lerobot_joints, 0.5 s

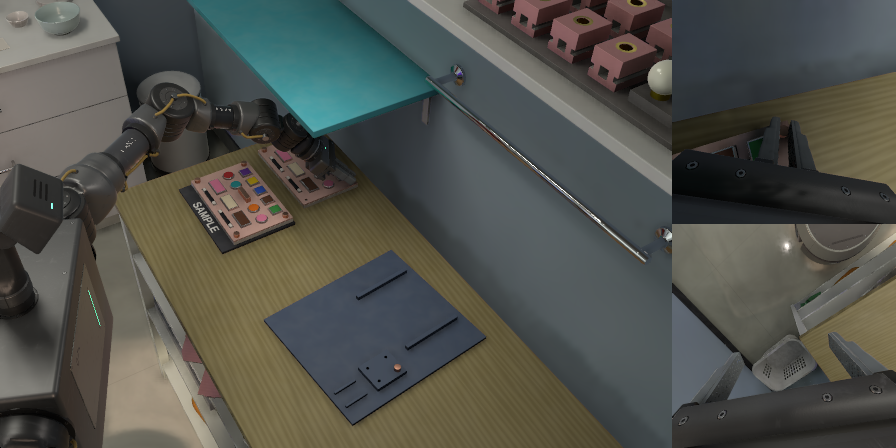R joints -17 134 21 114 -68 37 136, 417 -451 257, 0 0 -100, 0 100 0, 110. L joints 92 66 -121 61 -16 16 -85, 667 652 33, 72 -9 -69, -11 -99 1, 12. Torso joints 620. Base. Camera 421 -803 1289, 10 71 -69, 99 -14 0
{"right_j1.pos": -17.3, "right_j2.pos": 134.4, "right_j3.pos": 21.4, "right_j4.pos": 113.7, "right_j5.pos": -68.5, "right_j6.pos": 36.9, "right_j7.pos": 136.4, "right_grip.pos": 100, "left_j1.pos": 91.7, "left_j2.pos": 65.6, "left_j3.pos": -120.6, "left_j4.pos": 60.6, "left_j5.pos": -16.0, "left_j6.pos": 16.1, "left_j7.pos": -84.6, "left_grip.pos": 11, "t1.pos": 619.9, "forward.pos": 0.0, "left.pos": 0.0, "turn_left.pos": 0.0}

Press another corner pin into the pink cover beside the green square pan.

{"right_j1.pos": -17.3, "right_j2.pos": 134.4, "right_j3.pos": 21.5, "right_j4.pos": 113.8, "right_j5.pos": -68.4, "right_j6.pos": 36.9, "right_j7.pos": 136.5, "right_grip.pos": 100, "left_j1.pos": 91.7, "left_j2.pos": 65.3, "left_j3.pos": -120.7, "left_j4.pos": 60.0, "left_j5.pos": -16.0, "left_j6.pos": 17.0, "left_j7.pos": -85.0, "left_grip.pos": 24, "t1.pos": 620.2, "forward.pos": 0.0, "left.pos": 0.0, "turn_left.pos": 0.0}
